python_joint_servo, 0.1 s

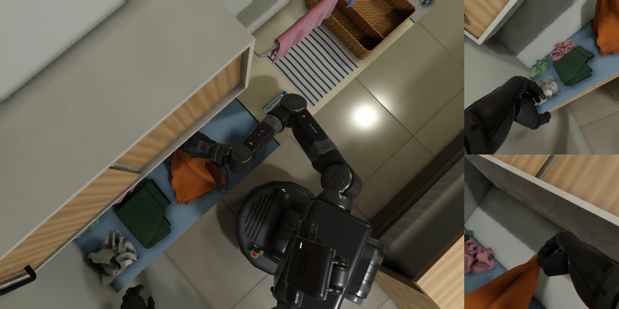R joints 59 38 -49 129 -3 -74 60, 567 -117 197, 73 10 -68, 67 6 74, 0, tips 15 48 120, 18 59 126, 4 55 125, -13 50 122, -28 52 109. L joints 72 93 -53 122 88 -54 12, 448 360 153, 13 -5 -99, -93 34 -14, 30, tips 15 -25 124, 21 -69 125, 4 -69 125, -12 -70 122, -27 -72 109. Torso joints 186. Base. Camera 339 -58 1179, 5 -11 -99, -90 -43 0
right.servo_j([1.027, 0.664, -0.859, 2.252, -0.044, -1.294, 1.048])
right.gripper.move(0.000)
right.move_thumb(0.015, 0.048, 0.120)
right.move_index(0.018, 0.059, 0.126)
right.move_middle(0.004, 0.055, 0.125)
right.move_ring(-0.013, 0.050, 0.122)
right.move_little(-0.028, 0.052, 0.109)
left.servo_j([1.263, 1.621, -0.927, 2.133, 1.529, -0.935, 0.216])
left.gripper.move(0.030)
left.move_thumb(0.015, -0.025, 0.124)
left.move_index(0.021, -0.069, 0.125)
left.move_middle(0.004, -0.069, 0.125)
left.move_ring(-0.012, -0.070, 0.122)
left.move_little(-0.027, -0.072, 0.109)
torso.move(0.186)
base.move(0.000, 0.000, 0.000)

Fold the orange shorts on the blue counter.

right.servo_j([1.052, 0.599, -0.872, 2.190, -0.041, -1.408, 1.035])
right.move_thumb(0.019, 0.066, 0.111)
right.move_index(0.020, 0.039, 0.118)
right.move_middle(0.005, 0.048, 0.122)
right.move_little(-0.027, 0.053, 0.109)
left.gripper.move(0.029)
left.move_index(0.021, -0.068, 0.125)
